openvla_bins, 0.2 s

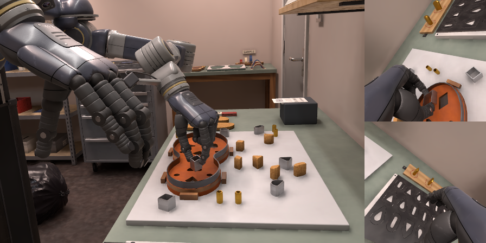R -99 29 384, 5 97 25, 98 0 -20, 96, tips 15 -12 123, 21 106 124, 4 106 125, -13 107 122, -28 104 102. L 29 75 735, 6 97 24, -76 -11 65, 9, tips 15 -30 124, 15 -62 125, 7 -45 63, -10 -42 56, -22 -42 51. Base. Camera 331, -6 -97 -24

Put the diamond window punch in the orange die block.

128 128 128 128 128 128 255 128 128 128 128 128 128 128 128 128 128 128 128 128 128 128 120 138 124 128 123 126 0 128 128 128 128 128 128 128 128 128 128 128 128 128 128 128 128 128 128
